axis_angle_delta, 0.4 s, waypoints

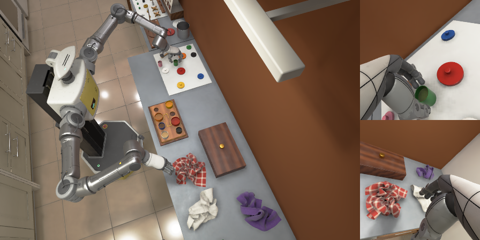R 577 -457 1116, 0 0 -100, 97 -26 0, 104, tips 9 -10 133, 25 112 135, 7 113 135, -11 113 131. L 632 438 900, 0 0 -100, -98 -21 0, 44, tips 14 -21 134, 26 -80 135, 7 -81 135, -11 -44 71. Base. Camera 723 -833 2366, -3 46 -89, 100 1 -3

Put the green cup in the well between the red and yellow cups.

right position: 0.0 0.0 0.0
left position: 0.0 0.0 -0.5; rotation: -0.06 -1.00 -0.01 0.1; gripper: 4.3; thumb: 0.1 -0.2 0.0; index: 0.0 0.1 0.0; middle: 0.0 0.2 0.0; ring: 0.0 0.0 0.0
base: 0.0 0.0 0.0
